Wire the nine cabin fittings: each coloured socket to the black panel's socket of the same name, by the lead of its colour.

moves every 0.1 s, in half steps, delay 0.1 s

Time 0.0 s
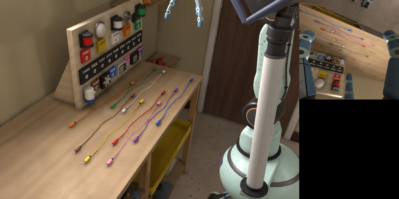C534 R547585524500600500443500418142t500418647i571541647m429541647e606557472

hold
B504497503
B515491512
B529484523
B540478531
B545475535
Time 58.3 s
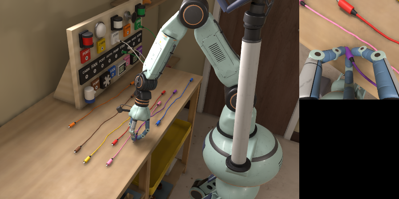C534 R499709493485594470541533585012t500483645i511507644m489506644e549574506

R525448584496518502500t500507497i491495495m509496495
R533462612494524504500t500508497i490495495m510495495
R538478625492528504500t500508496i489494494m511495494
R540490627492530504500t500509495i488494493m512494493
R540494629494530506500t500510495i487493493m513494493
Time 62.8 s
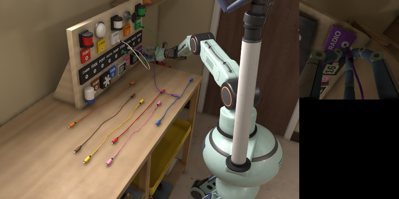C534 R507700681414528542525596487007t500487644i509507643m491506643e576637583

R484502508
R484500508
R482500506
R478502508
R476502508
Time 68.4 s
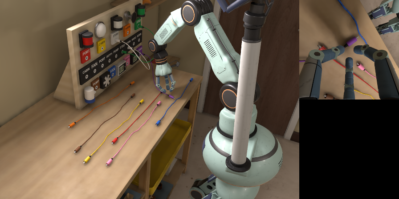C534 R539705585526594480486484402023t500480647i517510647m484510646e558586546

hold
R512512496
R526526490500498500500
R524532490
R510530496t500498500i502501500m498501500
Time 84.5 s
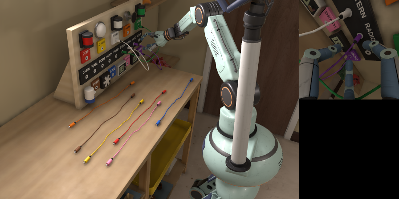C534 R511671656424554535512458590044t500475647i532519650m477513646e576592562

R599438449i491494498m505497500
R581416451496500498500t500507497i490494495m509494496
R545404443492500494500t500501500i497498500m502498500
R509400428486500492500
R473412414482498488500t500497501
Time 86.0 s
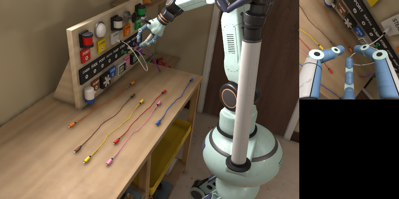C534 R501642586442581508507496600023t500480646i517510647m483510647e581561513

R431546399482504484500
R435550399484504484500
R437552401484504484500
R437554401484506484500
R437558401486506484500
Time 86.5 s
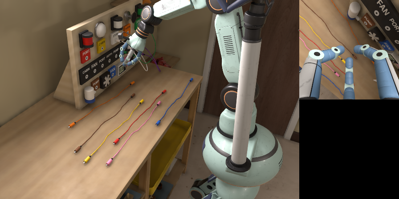C534 R482655558456590496511510599023t500480646i517510647m483510647e573563513

R435560401486508486500
R433562403488510486500
R429562411490510486500
R423562419492510486500
R413566429492514486500
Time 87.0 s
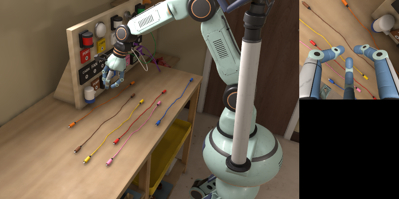C534 R464671532469594488521519596023t500480646i517510647m483510647e555571512

R407568441492518488500
R399572459492524490500
R394572477490528492500
R406570497488530496500
R424568509488528498500
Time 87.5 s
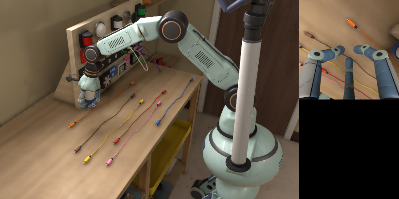C534 R438690518479597486541522589023t500480646i517510647m483510647e529594511

R450566513492520500500
R476556510496510502500
R492532506
R498510504
hold
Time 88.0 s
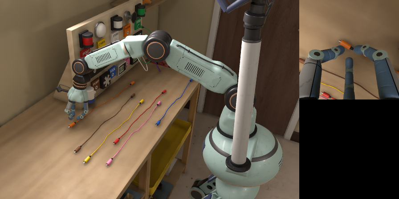C534 R427705520478596483554527580023t500480646i517510647m483510647e519612514

hold
R496512492498502502500
R492524482
R492530484
R496526494t500498500i501501499m498501500
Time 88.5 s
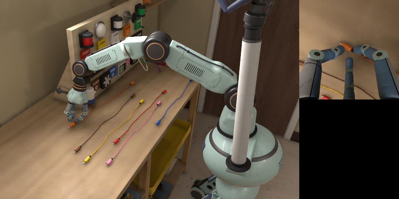C534 R426708518477596482554528579023t500480646i517510647m483510647e518613513

R500520500
R500514500i501501500
R498508498
R498504496
R496506494
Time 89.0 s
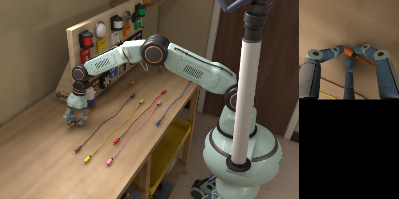C534 R425712517476596482554528579026t500479646i518511647m482511646e517616513

R496506492t500499501
R496508494
R498508494
R498508496
Ri496497500m503498501
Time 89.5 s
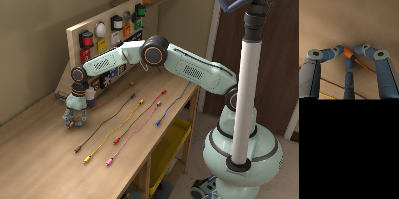C534 R424713516476595482554528579026t500479646i518511647m483511646e516617512

R500508500
Ri495497500m503498501
Rt500503499i496498498m503498499
Rt500506498i494497496m505497497
hold
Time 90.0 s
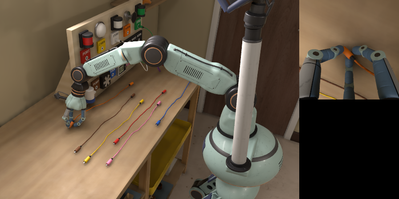C534 R424713516476595482554528579017t500480646i513507646m487508646e516617512

Ri497498498
hold
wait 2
R502502502
R502496502
R500492500
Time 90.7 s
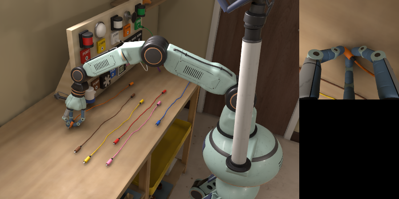C534 R424713516476595482554529579015t500481646i512507645m488507645e516617512

R498486498500500500500t500506498i495496498m505497498
R500466496i493496497m506496497
R510442496500500498500t500505498i492496497m508496496
R534422494498498496500t500506498i491496496m509495495
R560412491496498494500t500507497i491496495m510495494
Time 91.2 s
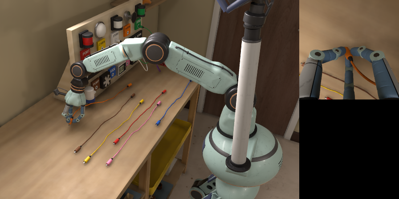C534 R425705515477596482554528579011t500484645i511505645m489506645e518612512

R584412489494498492500t500507497i490495495m511495494
R598414491492500492500t500508497i489495494m512494494
R604418497488504494500t500509496i488495493m513494493
R608416503486506496500t500510495i486494492m513493492
R610418511484510496500i485494491m514492491
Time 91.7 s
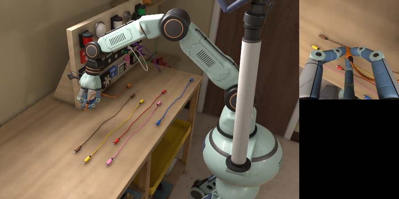C534 R447682512481595476556531577010t500485645i510505645m490506644e536586511

R610420519482512498500t500511495i485493491m515492491
R610420527482514500500t500511494i484493490m516491490
R610420533484516500500t500512494i483492490m517491489
R608424535484516500500t500513493i482492488m518490488
R606426539484516500500i481491488m519490487
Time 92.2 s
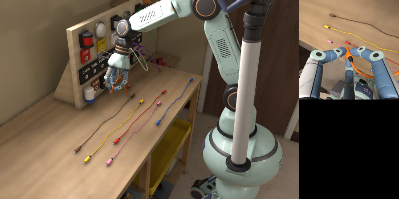C534 R476660517477591465564542565009t500485645i510506644m490506644e563567510

R605426543486516500500t500514492i480491487m520490486
R609426543488516502500t500515491i479490486m521489485
R609430541488516502500
R609430541488518502500t500516491i477490484m522488484
R607432543488522504500i477489484m523487483
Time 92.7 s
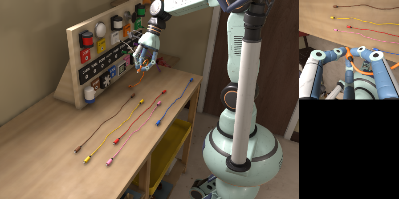C534 R505641528468585458571551548008t500486644i509506644m490506644e587558502

R607434549488524506500t500517490i476489482m524487482
R599442569488530510500t500518489i475488481m525487481
R581458591490534512500t500519489i474488481m526486480
R559482613492536514500
R536502628494536516500t500520488i473487479m527485478
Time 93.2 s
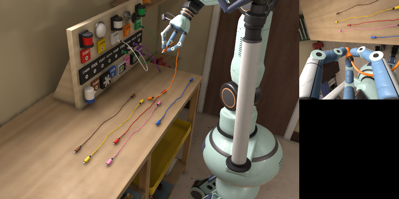C534 R531624543450577460575562523008t500486644i509506644m490507644e594557491

R520518634496534516500i472486478m528484477
R514530634498532514500t500521487i471486477m529484476
R510538632498530514500
R508542632498530516500t500522485i470485475m530483474
R506546632500530518500
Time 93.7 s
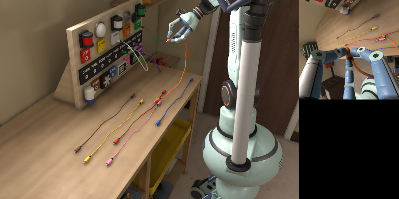C534 R537629578429566475569573498008t500487644i509506644m491507644e589559512

R504546628500530518500t500524485i469485474m531482472
R502548628500530518500t500524485i468484473m532482471
R500550630500532520500t500524484i468484471m533481470
R498550628500532520500t500525483i467483470m533481468
R498550630500532522500
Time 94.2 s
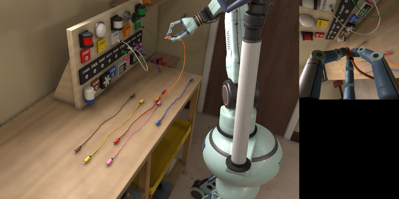C534 R538640613415553494553583481007t500487644i508506644m491507644e590569538

R496550628502530522500t500526482i466483468m534480466
R496550628502532522500
R496550628502532522500
R496550626502532520500
R490550624502532520500
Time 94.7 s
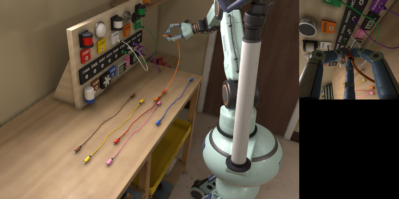C534 R537653647408535518529591470007t500487644i508506643m491507644e592586561

R478550622502530518500
R443540601502520512500
R409532573502512506500
R402544535
R418560503
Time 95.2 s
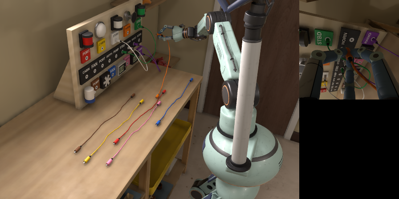C534 R526663676410524536511594466007t500487644i508506643m491507644e587608576

R436560489t500528481i467479467m533478467
R452548487t500526482i469480470m532480470
R474528492t500521487i474483478m527483478
Rt500519488i475485480m525484480
hold
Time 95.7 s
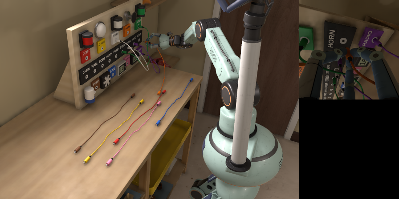C534 R511675675410523537510594467007t500487644i509506644m491507644e579617578

Rt500520488
hold
hold
hold
R490500504498504500500
R480498508498506500500
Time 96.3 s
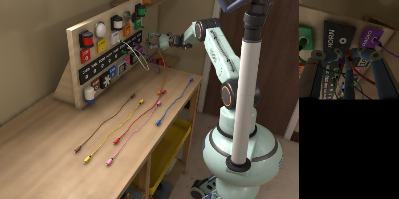C534 R511676675410523538510594467007t500486644i509505644m491506644e579617578

R476496508500506500500
R478498508500506500500
R480498508
R484500508500502500500
R486500508
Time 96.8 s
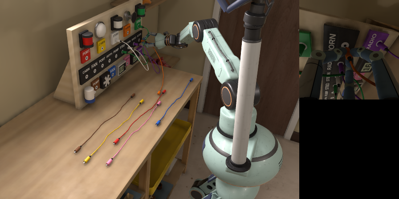C534 R505675677412524541509593465007t500486644i509505644m491506644e576617577

R486500506
R484500506
R480500508t500523486i472483476m528483476
R476502510t500526482i469482471m531481471
R474502510t500529480i466480467m534479467
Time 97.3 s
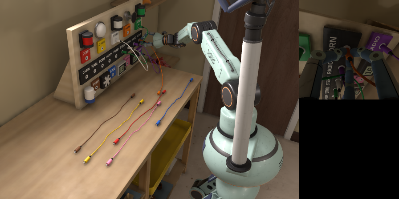C534 R502675679412523542508593465007t500487644i509505643m491507643e575620578

Rt500528480m533479468
hold
hold
R492502500
R498502498t500527481i467480468
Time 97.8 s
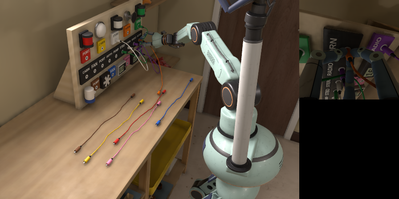C534 R501675679412523542508593465007t500487643i508506643m492507643e574621578

R498502498t500519488i476485480m524484480
Rt500501498i496497496m503496496
R496502498t500488503i513507503m487505503
Rt500487503i515509503m484508503
Rt500487503i516510504m484508504
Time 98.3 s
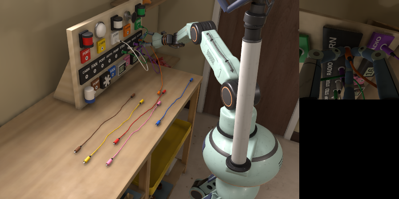C534 R501675679412523542508593465019t500480645i514508644m486508644e574620578

Rt500493502i507504502m493504502
Rt500494502i501501501m499501501
Rt500494502i499499500
hold
Rt500494502
Rt500494502
hold
R502498500t500497501i498499499m501499499
R526496490t500503500i493496498m506496498
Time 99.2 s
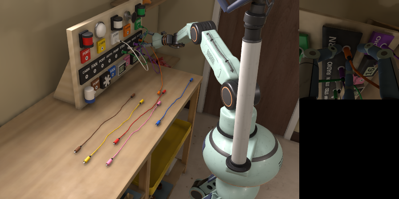C534 R501675679412523542508593465038t500474646i524514647m477514647e574620578

R554488483t500510497i487493495m513492495
R578460489t500516494i482490491m518489491
R586438499t500497501i504503502m496502502
R594434493
R602438481m488507505
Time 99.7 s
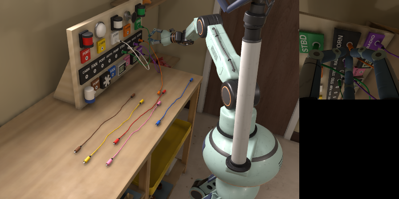C534 R516667676412523542508594466011t500484643i510506641m490506641e581610576

R600440463498498496500
R587446449494494488500
R549480427488490470500i501500500
R511518408483486454500
R491540396479482446500
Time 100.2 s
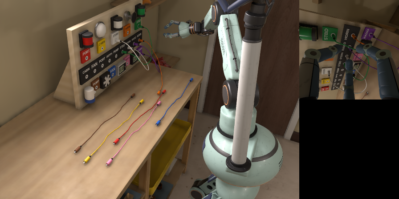C534 R539655664414534538519591462034t500474647i521513647m478513646e591591565

R487548396479482444500
R485554392481482442500
R485554392483484442500
R481556390485484444500
R479556394487484448500
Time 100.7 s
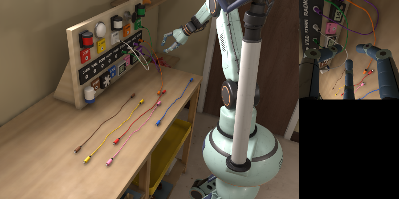C534 R536669635439577517564561454035t500474647i522513647m478513646e584578550

R479560392489484448500
R481558392491484450500
R479556394493484454500
R479560394495484458500
R479562414496486464500
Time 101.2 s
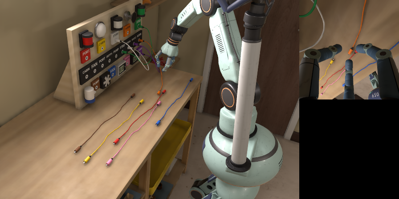C534 R531687603482598502591518462035t500474647i522513647m478513646e570574538

R481566436498490472500
R486564462498494484500
R494554482498496492500
R498534494
hold
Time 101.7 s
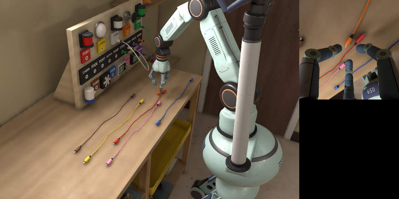C534 R528702591500600499595500468035t500474647i522513647m478513646e563579539

hold
hold
R504526500502496500500
R508550502502494500500
R506550502502496500500
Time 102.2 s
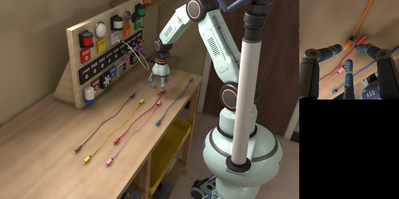C534 R529707590500600500596500470035t500474647i522513647m478513646e561580541

R502534502
R500524498
R502524496t500505500i498503503m504498500
R500510502i497499501m501499501
Rt500505500i495498500m498501501
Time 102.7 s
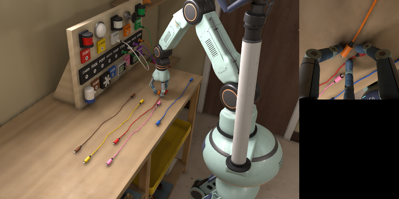C534 R529714590500600500596500471031t500477647i521511647m479512645e559584544

Rt500505500i495497500
Rt500505500i495497500
Rt500505500i495497500m498501502
Rt500501499i499499499
Rt500505498i493496497m504498500
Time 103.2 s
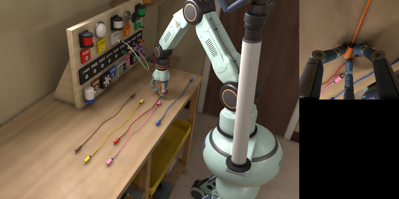C534 R529714591500600500596500471024t500484647i515509647m478512645e559584544

R498508500t500509496i488493494m510495497
Rt500511495i485491492m513493495
hold
hold
Rt500509496m508495497
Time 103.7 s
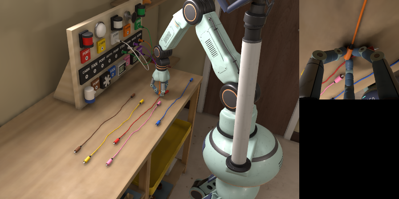C534 R529714590500600500596500471016t500486646i511509646m483511643e559584544

hold
hold
R500498504
R498488504
R494468500
R486450494t500507497i495494496m503497499
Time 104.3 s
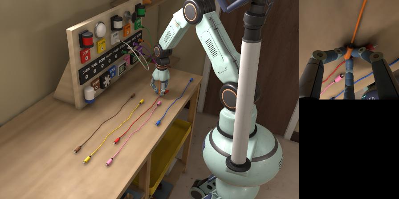C534 R529712591500600500596500471014t500486646i508508645m484510644e559584544

R466454480500502502500
R448470469500504502500i495494497
R448506469500504500500
R462540478
R478552488500502500500
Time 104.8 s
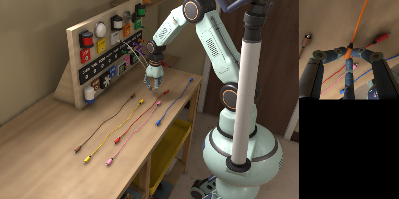C534 R519707585500600501595501469014t500485646i508508645m484510644e558581538

R490544494500502500500
R498526498
R500510500
Ri494492496m505497498
Rt500509496i493492495m506496497
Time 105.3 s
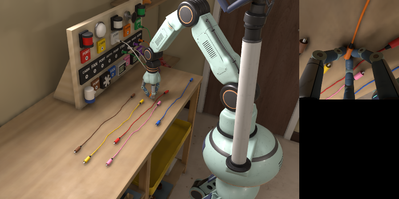C534 R517714584500600501595501468014t500486646i508509645m484510644e553585541

Rt500507497i494493496m505497498
Rt500502499i498498499m502499499
Rt500499500i501501500m499501500
Rt500497500i503502500m497502500
Rt500494500i505502500m495502500
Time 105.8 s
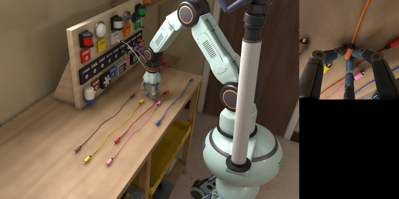C534 R517714584500600501595501468016t500485646i509510645m483511644e553585541

Rt500489501i513504501m491504502
Rt500487501i513503501m491504502
R500502500t500487502i512503502m496502502
Rt500491502i508501502m497501502
Rt500498501i503500501m501499501
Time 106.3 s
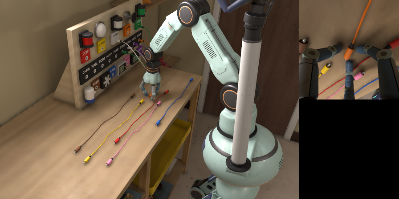C534 R517714584500600501595501468038t500473646i522513646m476515645e553586541

Rt500502501i500500501m502498501
Rt500510497i487493495m512492496
Rt500523490i472484484m527484485
R502502500t500526486i469482479m530483480
R500480500t500492504i512507506m490506505
R500460500t500489505i520508509m482507509
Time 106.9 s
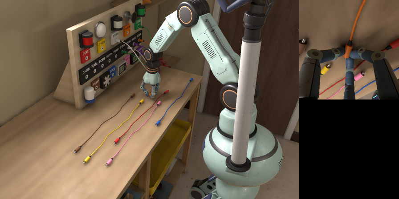C534 R517714584500600501595500468008t500483643i506506639m492507639e553586541

R500462500t500488505i523509509m480508509
Rt500496501i509504502m492503502
R500496502t500501499i500500499m500500499
Rm503499499
Ri497499499m502499499
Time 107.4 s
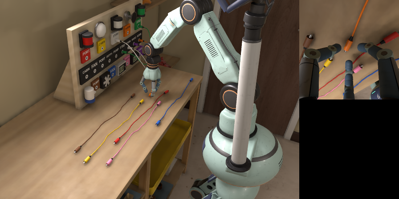C534 R517708584500600501595500468039t500473647i525514647m476514647e555582538

R500486498
R500470500
R500472500498500500500
hold
hold
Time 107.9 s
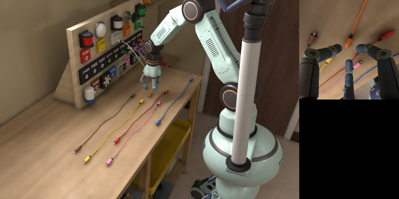C534 R517703584500600500595500468035t500474646i522513646m478513646e557580537

hold
R500484502498484502500t500503500i497498500m503499500
R498470506496470504500t500505500i496498500m504498500
R498468510496458504500i496498500
R498476510494450506500t500501500i499499500m501499500
